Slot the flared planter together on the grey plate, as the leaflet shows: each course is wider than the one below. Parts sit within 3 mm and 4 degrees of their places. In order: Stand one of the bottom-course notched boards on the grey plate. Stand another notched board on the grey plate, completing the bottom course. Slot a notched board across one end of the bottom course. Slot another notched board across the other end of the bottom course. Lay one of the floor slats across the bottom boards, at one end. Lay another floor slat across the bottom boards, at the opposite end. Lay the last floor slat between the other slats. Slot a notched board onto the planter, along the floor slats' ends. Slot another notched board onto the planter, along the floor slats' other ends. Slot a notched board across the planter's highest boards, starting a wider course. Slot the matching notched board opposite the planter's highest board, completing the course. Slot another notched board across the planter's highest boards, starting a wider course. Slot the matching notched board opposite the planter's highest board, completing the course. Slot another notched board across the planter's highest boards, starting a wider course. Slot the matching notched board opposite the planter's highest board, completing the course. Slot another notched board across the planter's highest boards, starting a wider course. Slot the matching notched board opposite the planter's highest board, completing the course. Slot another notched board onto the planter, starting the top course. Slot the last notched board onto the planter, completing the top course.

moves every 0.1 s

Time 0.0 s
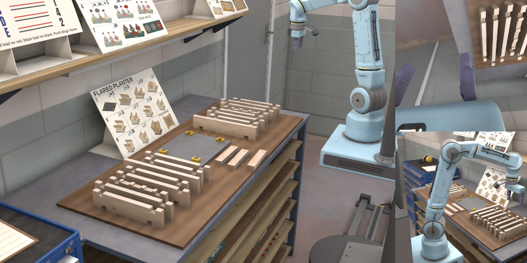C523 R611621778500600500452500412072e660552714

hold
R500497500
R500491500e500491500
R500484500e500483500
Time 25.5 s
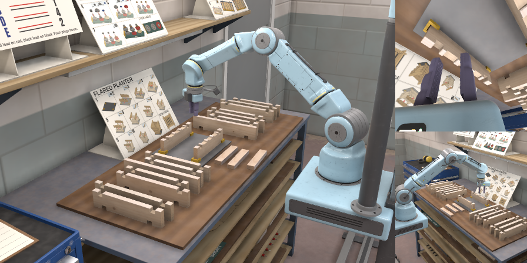C523 R494670690500600500544500410027e558584653

R524506514500519500500
R524506514500519500500
R523506513500518500500
R524506513500519500500
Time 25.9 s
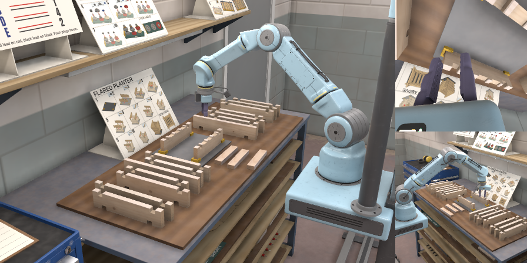C523 R505672696500600500517500402027e563582655

R524506514500519500500
R524506514500518500500
R524506513500519500500
R524506513500519500500
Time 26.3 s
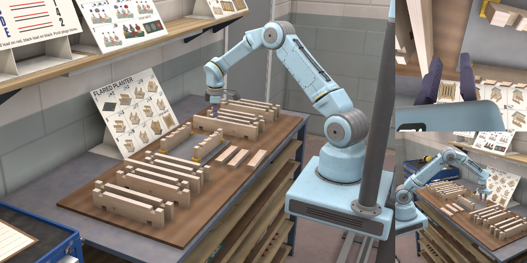C523 R515675702500600500488500401027e567580656

R523506514500518500500
R524506514500518500500
R524506514500519500500
R521506512500517500500
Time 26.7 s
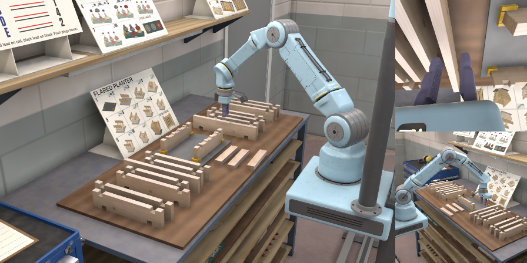C523 R526678708500600500462500408027e571579658

R516505509500513500500
R510503505500508500500
R504500502
hold
R500500500
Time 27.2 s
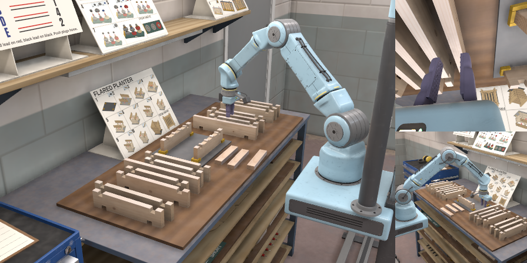C523 R529678710500600500453500412027e572578659

hold
R503502507
R510505519
R513510524
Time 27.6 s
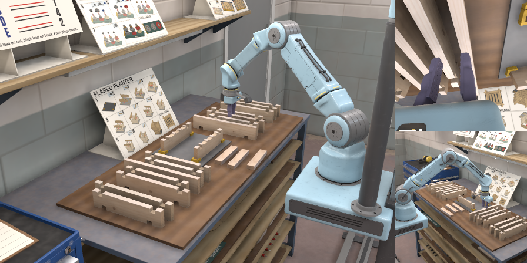C523 R532680715500600500453500412027e573580661

R511512520
R505516510
R502521504
R501525502
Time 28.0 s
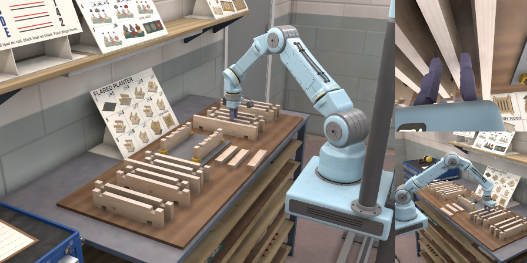C523 R534688719500600500453500412027e573585666

R500523501
R501517501
R501510501
R501505502
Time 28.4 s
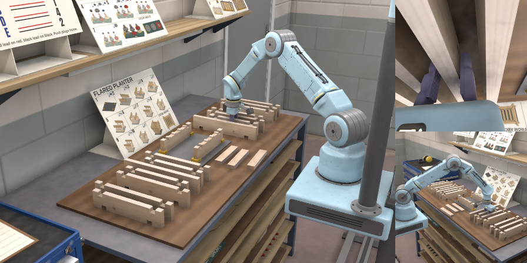C523 R535695719500600500453500412027e572590669

hold
hold
R500499500500500499473
hold
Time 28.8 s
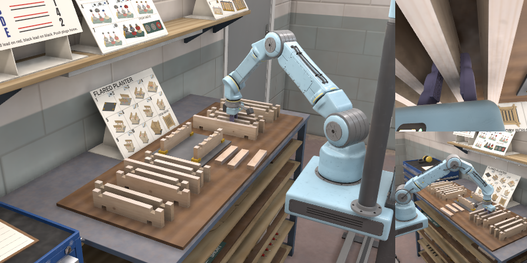C523 R535695720501600500453500412019e572590669

hold
hold
hold
hold
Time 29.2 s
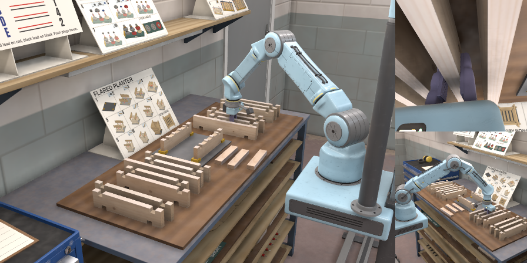C523 R535695720501600500453500412016e572590669

hold
hold
R500488500
R500474499
R498462497
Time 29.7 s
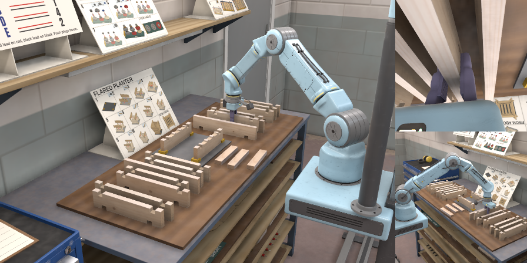C523 R535687719501600500453500412016e573587667

R493457494
R483462486
R473473476
R466485470
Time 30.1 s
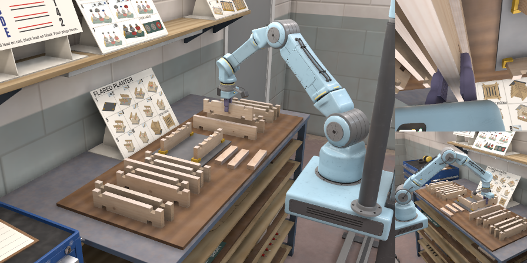C523 R526673712501600500453501412016e572579659

R464493468
R463499467
R463502467
R463503467
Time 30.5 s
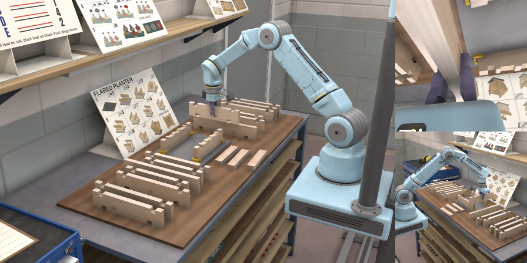C523 R510672698501600500453501412016e563579652

R464504469499499500500
R473507477
R483510485
R492507493
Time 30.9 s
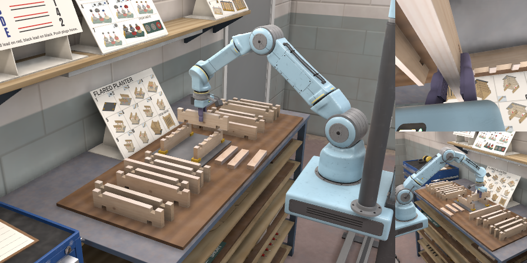C523 R499676688501600499454500411016e556582647

hold
hold
R501500500
R500501500
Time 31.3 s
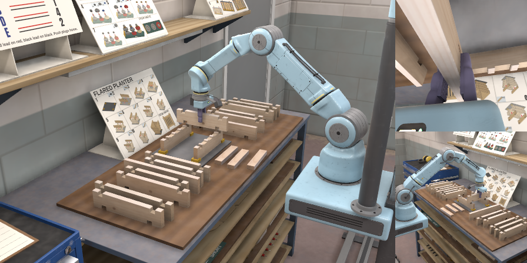C523 R499676688501600499454500411016e556582647

R500503500
R500506501
R500510501
R501513500
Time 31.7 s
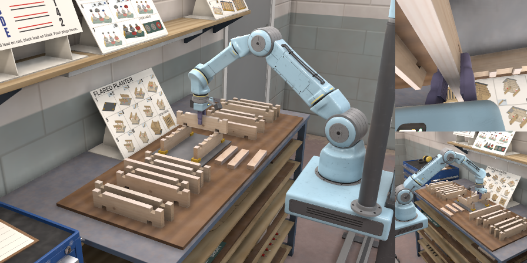C523 R499679689501600499454500411016e555584648

R501512500
R500510500
R500509500
R500509500
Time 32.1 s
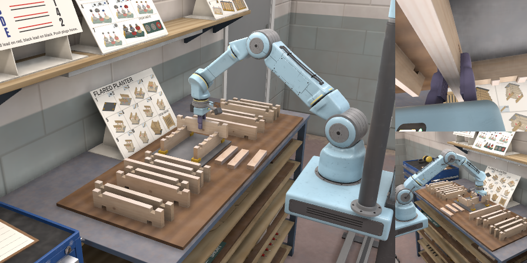C523 R499684689501600499454500411016e554586649

R500506500
hold
hold
R500501499500500500511
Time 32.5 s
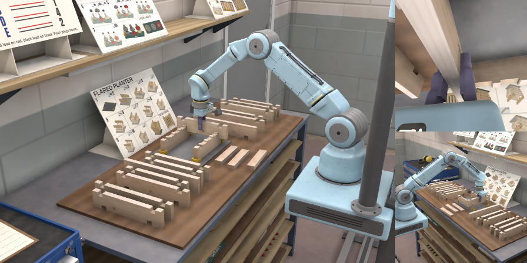C523 R499685689501600500454500411016e553587649

hold
R500501500
hold
R500499500
R499496499
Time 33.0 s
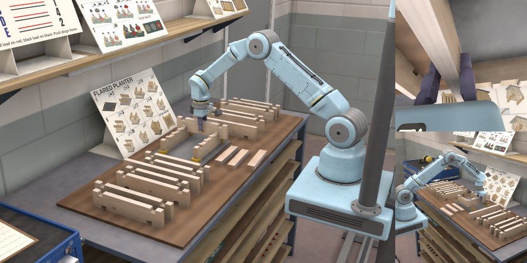C523 R499685688501600500454500411027e553587649

R499492498
R499482498
R500471499
R500458498
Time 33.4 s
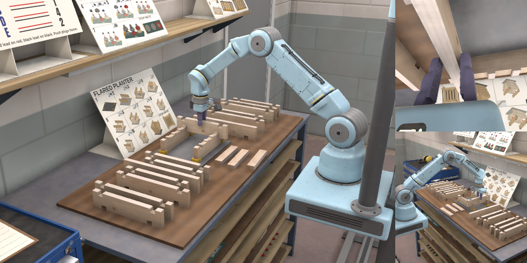C523 R499677688501600500454500411027e555583647

R499452494
R494460478
R489476462
R485494452500500500500
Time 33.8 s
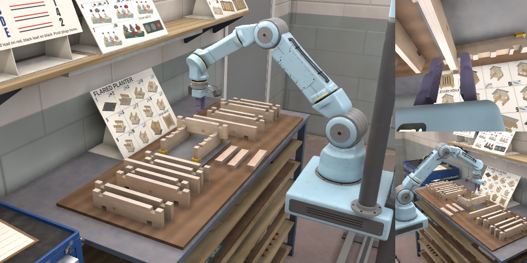C523 R496661679501600500453500411027e558574639

R485506449
R486514448
R486516448
R486515450500501500500
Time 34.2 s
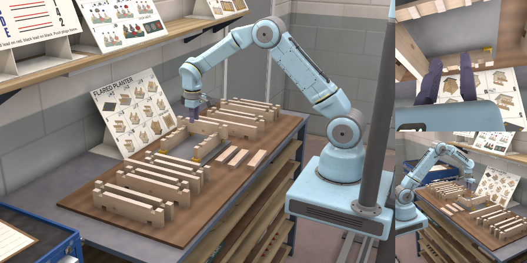C523 R490666657500600500453500412027e554572629

R486516450
R486516450e487505480
R485516449e487506479
R485516449e486507477
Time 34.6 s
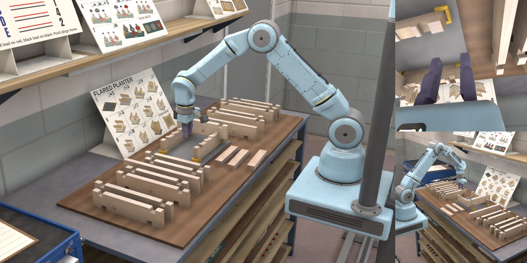C523 R483673635500600500452500412027e549574619

R486516451
R489513459
R492509472
R496504486
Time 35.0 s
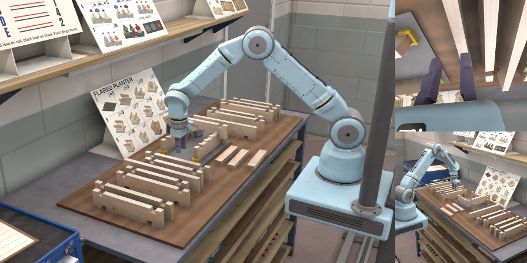C523 R478678617500600500453500412027e543577610

R499501495
hold
hold
R492503486
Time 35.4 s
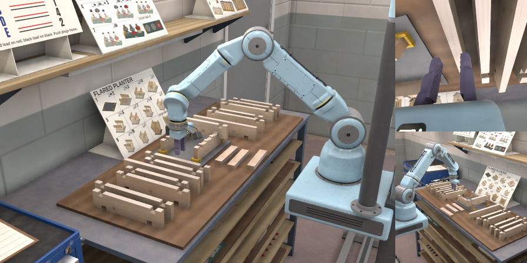C523 R478679616500600500453500412027e543577610

R485507473
R485512473
R490514483
R495519493
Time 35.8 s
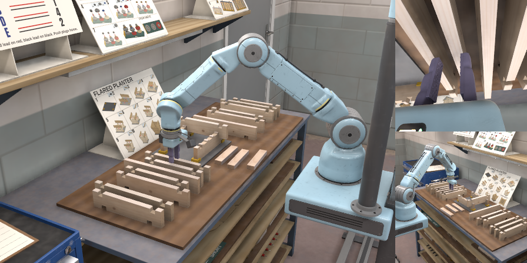C523 R473683606501600500453500412027e538582604

R498524497
R500524500
R501520502
R501513502
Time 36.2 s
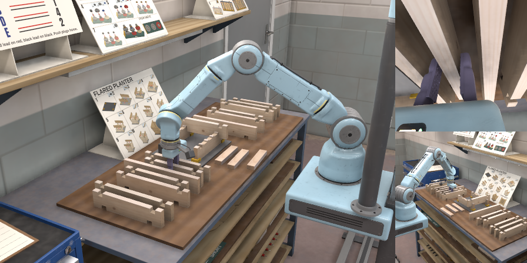C523 R472693606500600500453500412027e534588604

R501507502
R501503501
hold
hold
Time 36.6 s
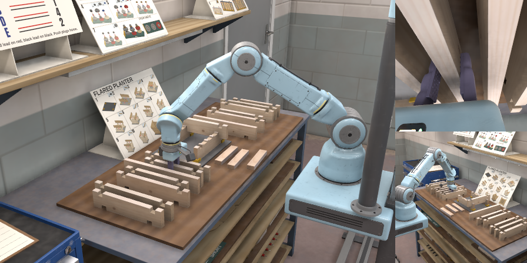C523 R472695606500600500453500412027e534589605

R500500500500500500473
hold
hold
hold
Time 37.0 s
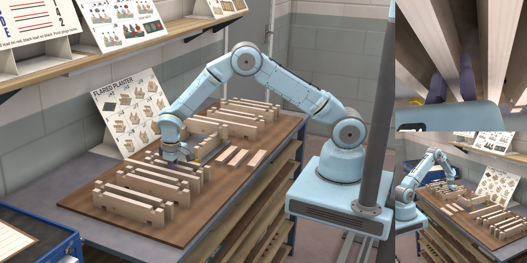C523 R472695607500600500453500412017e534589605

hold
hold
hold
hold
R500488500
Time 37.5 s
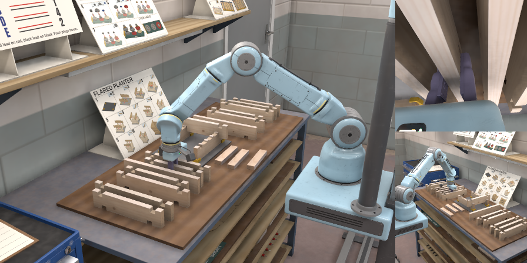C523 R473694606501600500453500412016e534589605

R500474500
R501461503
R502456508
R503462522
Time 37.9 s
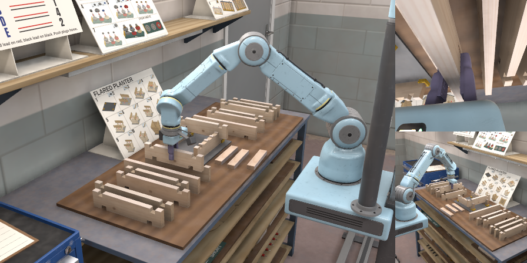C523 R473678609500600500453500412016e540581605

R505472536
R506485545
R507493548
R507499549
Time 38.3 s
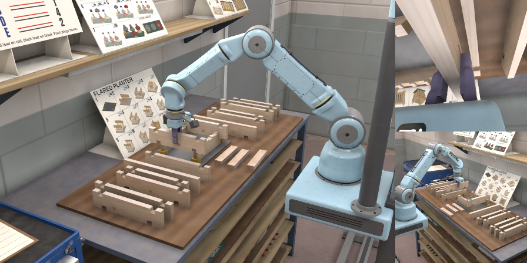C523 R476672628500600500453500412016e544577614

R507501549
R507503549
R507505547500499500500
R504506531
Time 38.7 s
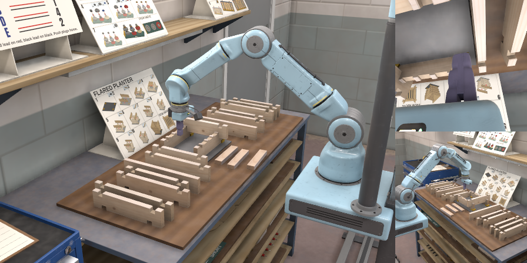C523 R479674649501600500453500412000e546579625

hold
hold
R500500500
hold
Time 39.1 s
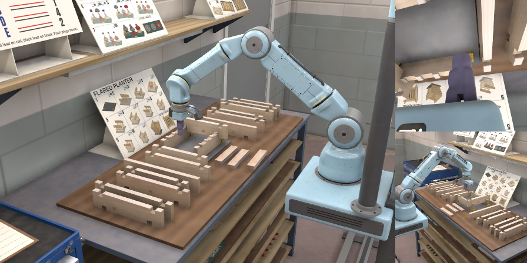C523 R479674650500600500454500411000e545580627

hold
hold
hold
R498504485500500500527
R495508471
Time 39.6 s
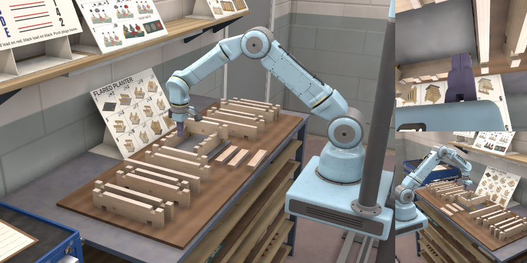C523 R478675646500600500453500411002e545580626

R494512467500501500500
R496514475
R498516483
R498519488
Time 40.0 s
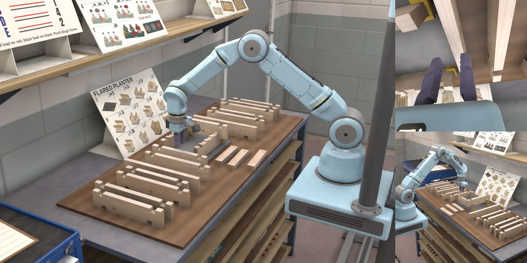C523 R477682636500600500453500412027e542582620

R499523494
R500524499
R500524500
R500520501501500500500
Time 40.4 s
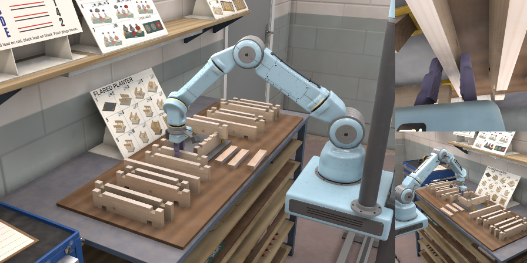C523 R477692635500600500453500412027e538587621

R501514502
R501507502
hold
R500501500
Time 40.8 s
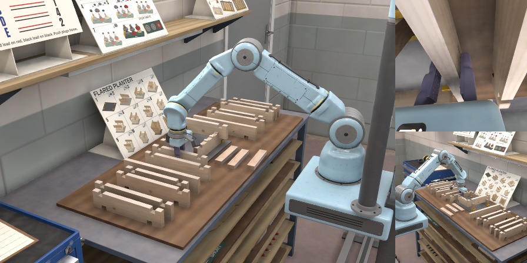C523 R477695636500600500453501412027e537589621

R500500500500500500473
hold
hold
hold
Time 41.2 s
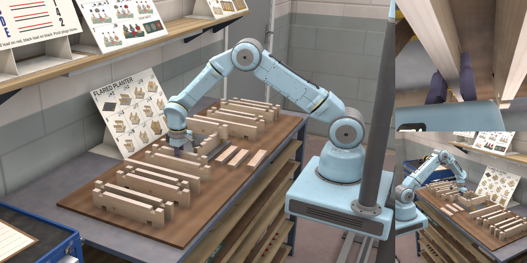C523 R477695636501600500453501412017e537589621

hold
hold
hold
hold
R500489500
